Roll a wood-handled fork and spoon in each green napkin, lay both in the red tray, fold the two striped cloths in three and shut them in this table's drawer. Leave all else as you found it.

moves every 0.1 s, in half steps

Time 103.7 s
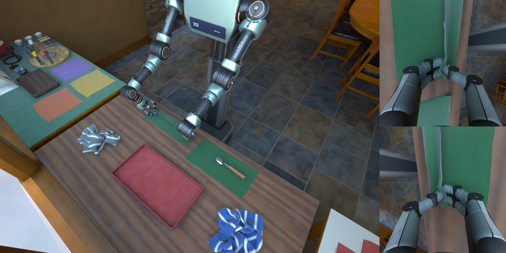C551 R443732467546586520444546431000t500495642i512508645m488507645e459651516 L503732420508586550556455570000t500506643i512493646m488494645e546649446

Rt500505498i500495498 L502498503
Rt500504499i500497499m500497499
R501496502t500503499i500498499m500498499
Rt500500501i500499500m500499500
R501494502t500494502i500504501m500504501
R500494500t500490502i500507501m500507501
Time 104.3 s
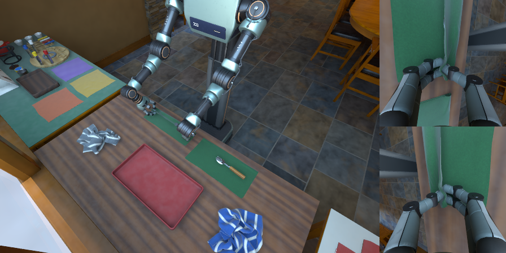C551 R443732467546586520444546431000t500494644i512508645m488508645e459651516 L503732420508586550556455569000t500506643i512493646m488494645e546649446

R500492500i500506501m500507501
R499492498t500492501i500506501m500506501
R498492497t500495501i500504501m500505501
R495490494t500496500i500504500
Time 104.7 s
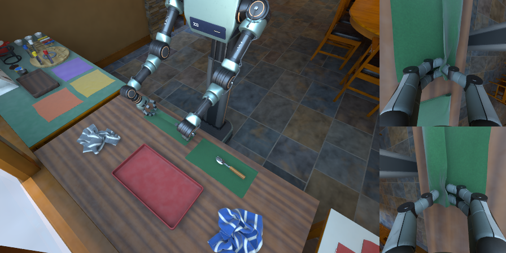C551 R443730466546586520444546431015t500483645i512516647m488515646e459650515 L503732420508586550556455569000t500506643i512493646m488494645e546649446

R495488494t500496500i500504500m500504500
R494486492
R495484494t500497500i500503500m500503500
R496484495
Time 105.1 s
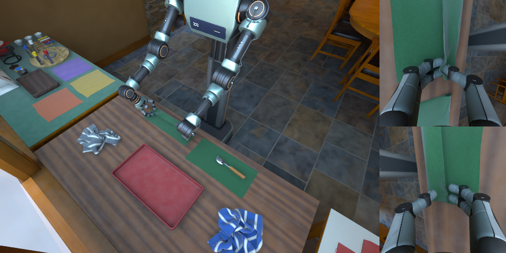C551 R441728464546586520444546431023t500479645i512519647m488519646e457647513 L503732420508586550556455569000t500506643i512493646m488494645e546649446

R498482497498500501500t500496500i500504500m500504500
R500482500490500503500t500497500i500503500
R504482505482502506500t500498500i500502500m500502500
R505480506476504508500t500497500i500503500m500504500
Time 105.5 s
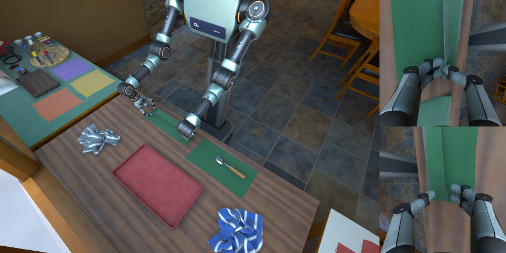C551 R440725464544589514443540428029t500476645i512523647m488522647e460653518 L502732420508586550556455569000t500506643i512493646m488494645e546649446

R508476504473504508500t500498500i500502500m500502500
R508474504472502509500t500495500i500505500m500505500
R508472504472502509500
R508478504479502506500
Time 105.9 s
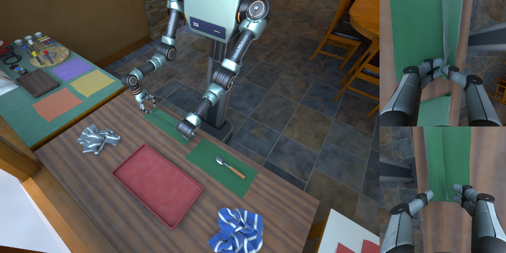C551 R442720464538592495439521423038t500472645i512527647m488527647e468662530 L503732420508586550556455569000t500506643i512493646m488494645e546649446

hold
hold
R500500500500500500500
hold
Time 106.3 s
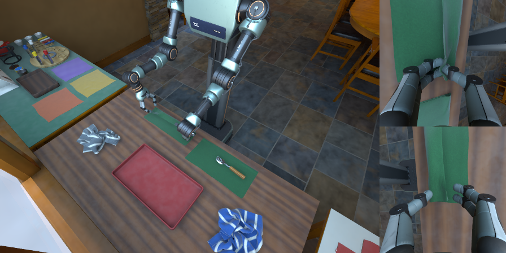C551 R442719464537592491439518423040t500471645i512528647m488528647e469663532 L503732420508586550556455569000t500506643i512493646m488494645e546649446

Lt500494497i500506497m500505498
L501496504t500499500i500502499m500501500
L500496503t500506502i500496501m500495502
L498496501
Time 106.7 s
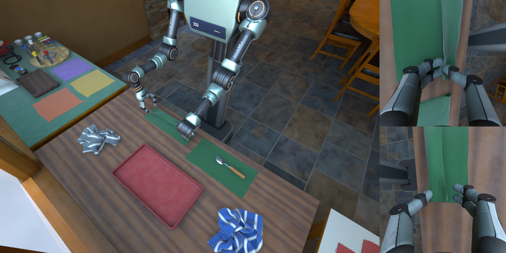C551 R442719464537592491439517423040t500471645i512528647m488528647e469663532 L502732420508586550556455569000t500507644i512492646m488493646e546649446

L500494500t500511502i500491501m500491501
L498494501t500503501i500497501m500497501
L499494498t500505500i500495500m500495500
L498492497t500501500i500499500m500499500
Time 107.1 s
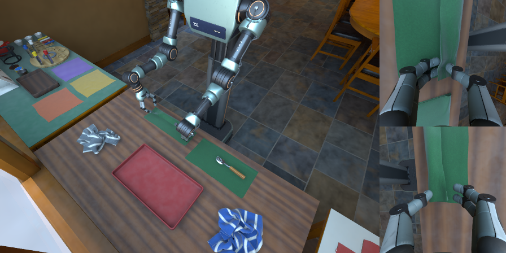C551 R442719464537592491439518423040t500471645i512528647m488528647e469663532 L502731420508586550556455569011t500514646i512487647m488487647e545649446

L496488495t500504500i500496500m500496500
L495488494t500501500i500499500m500499500
L494486492t500504500i500496500m500496500
L494486492t500501500i500499500m500499500
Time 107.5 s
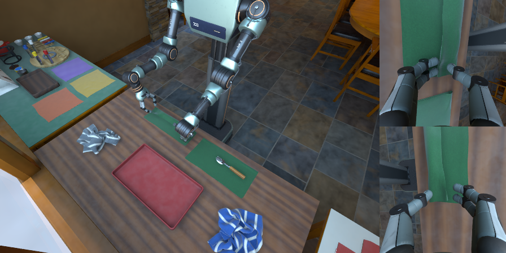C551 R442719464537592491439517423040t500471645i512528647m488528647e469663532 L500729418508586550556455569017t500517646i512484647m488484647e544646444

L496484495t500504500i500496500m500496500
L498482497t500501500i500499500m500499500
L499482498497498505500t500505500i500495500m500494500
L501484502491498512500
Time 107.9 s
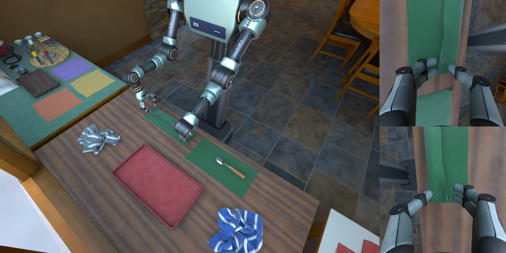C551 R442719464537592491439518423040t500471645i512528647m488528647e469663532 L499726416506587549556456570023t500521646i512481647m488481647e544647444

L505484506488498517500i500496500
L503480508486498521500t500504500i500496500m500496500
L503476508486498521500t500504500i500496500m500496500
L502474509484498522500t500505500i500495500m500495500
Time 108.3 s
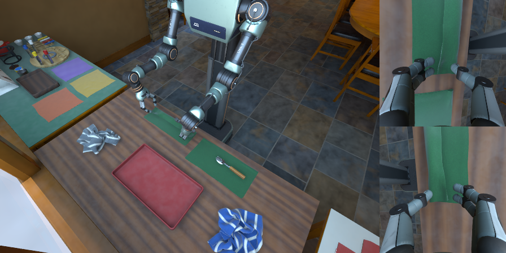C551 R442719464537592491439518423040t500471645i512528647m488528647e469663532 L499723417494591541560471574033t500526646i512476647m488475647e553657454

L502474509486498521500
L503482508491498515500
hold
hold
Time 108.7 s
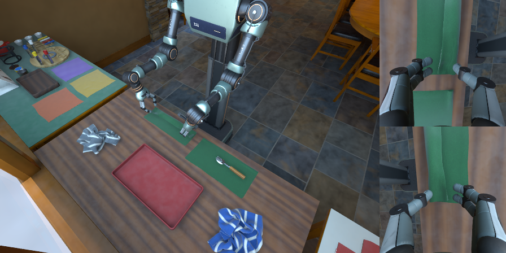C551 R442719464537592491439517423040t500471645i512528647m488528647e469663532 L499719418483592534562483577040t500529646i512472647m488472647e559662460

hold
hold
hold
R502496503 L502498503
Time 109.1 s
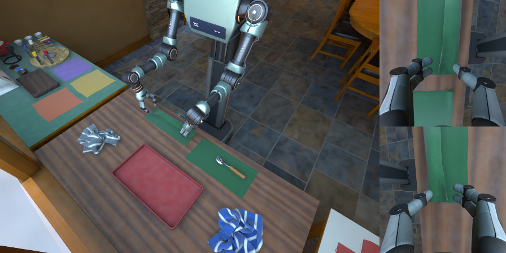C551 R442719464537592491439517423040t500471645i512528647m488528647e469663532 L499719418484592535562482577040t500529646i512472647m488472647e559662460

R505498506 L504498505 B502500500
R507498509 L506498508 B504500500
R509498511 L509498511 B506500500
R510498513 L510500515 B508500500
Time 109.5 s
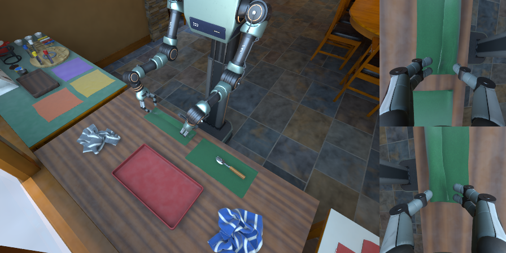C551 R442719464537592491439517423040t500471645i512528647m488528647e469663532 L499719418483592534562482577040t500529646i512472647m488472647e559663460

R512500516 L514498517 B510500500
R516500520 L515498519 B512500500
R517498522 L516498520 B513500500
R520498522 L518500524 B514500500
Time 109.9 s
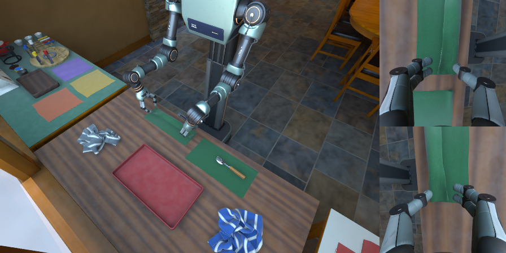C551 R442719464537592491439517423040t500471645i512528647m488528647e469665532 L499719418483592534562482577040t500529646i512472647m488472647e559665460

R520498522 L520500525 B515500500
R521498527 L523498526 B517499499
R522498528 L521498527 B517499499
R521498527 L522500528 B517500500
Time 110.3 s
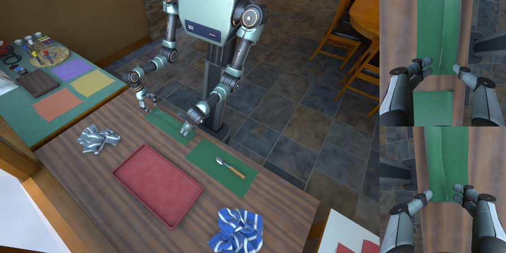C551 R442719464537592491438517423040t500471645i512528647m488528647e469667532 L499719418483592534562483577040t500529646i512472647m488472647e558667460

R521500527 L521498527 B516500500
R524498527 L524496527 B517500500
R523498526 L523498526 B516500500
R520498525 L520500525 B516500500
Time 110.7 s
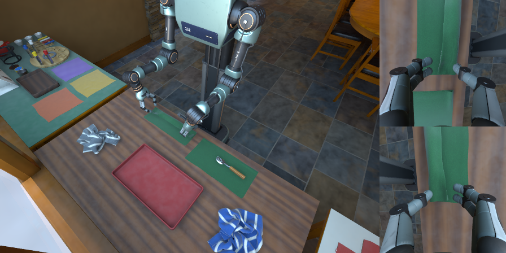C551 R442719464537592491438517423040t500471645i512528647m488528647e469669532 L499719418483592534562483577040t500529646i512472647m488472647e558669461

R517500522 L517500522 B514500500
R516498520 L517498522 B513500500
R516498520 L516498520 B512500500
R516498518 L514498517 B510499500
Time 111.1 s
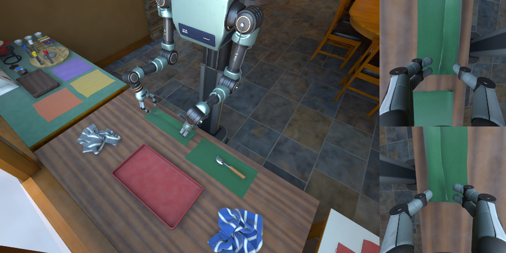C551 R442719464537592491438517423040t500471645i512528647m488528647e469670531 L499719418484592534562482577040t500529646i512472647m488472647e558669460

R511498514 L510498513 B508499500
R507498509 L507498509 B506500500
R506498508 L506498508 B504500500
hold
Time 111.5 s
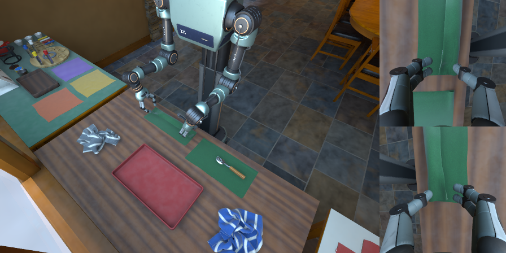C551 R442719464537592491439517423040t500471645i512528647m488528647e469670531 L498719418484592534562482577040t500529646i512472647m488472647e557670460

hold
hold
hold
R501500502
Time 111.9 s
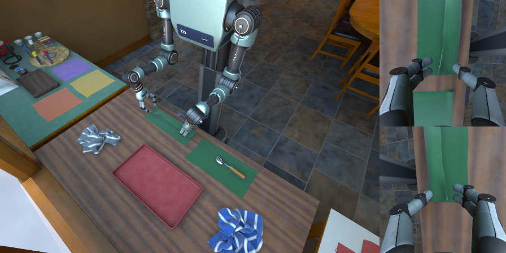C551 R442719464537592491439517423040t500471645i512528647m488528647e469670531 L499719418484592535562482577040t500529646i512472647m488472647e557670460

Re500486500 L500500500e500486500
R501500502e500476500 Le502476499
Re497466500 L501500502e502468499
Re497464500 Le502464499
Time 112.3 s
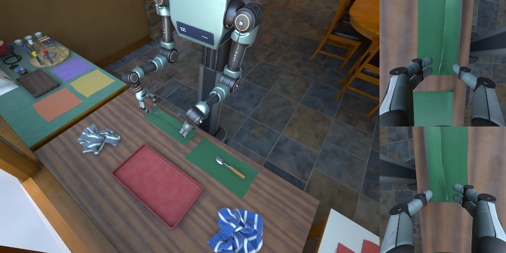C551 R442719464537592491439518423040t500471645i512528647m488528647e469666532 L499720418484592535562482577040t500529646i512472647m488472647e557666460

Re497460500 Le500460497
Re496460498 Le500460497
Re498458497 Le499458496
Re496458495 L501498502e499458496
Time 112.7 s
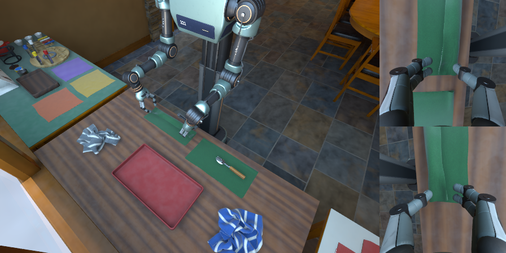C551 R442719464538592491439518423040t500471645i512528647m488528647e469658531 L499720418484592535562482577040t500529646i512472647m488472647e557658460

Re496462495 Le499462496
R501498502e496468495 L501498502e499468496
Re498476497 Le498476497
L500496500
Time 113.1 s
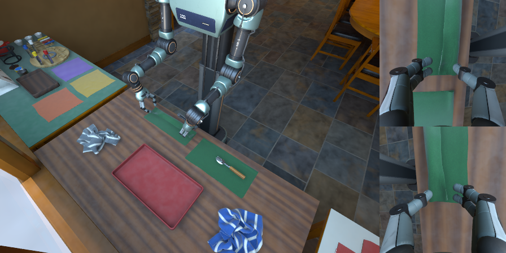C551 R442719464537592491439518423040t500471645i512528647m488528647e468651531 L499720418484592535562482577040t500529646i512472647m488472647e557651459

Re499492498 Le499492498
L501496502
hold
hold
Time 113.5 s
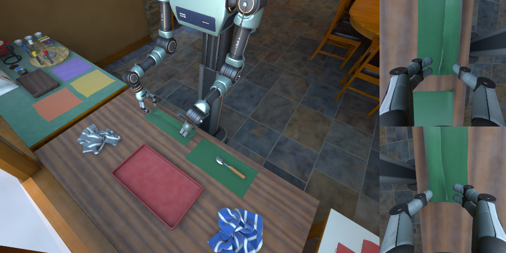C551 R442719464537592491439517423040t500471645i512528647m488528647e468650531 L499719418484592535562482577040t500529646i512472647m488472647e557650459

L501498502
Rt500498500i500502500m500502500 Lt500502500i500498500m500499500
R517500499488500504500 L495500517493500511500m500498500
R539502498473500508500t500498500i500503500m500503500 L488502537486500524500
R554504498463498511500t500497500i500503500m500503500 L484504554480502533500t500503500i500497500m500497500
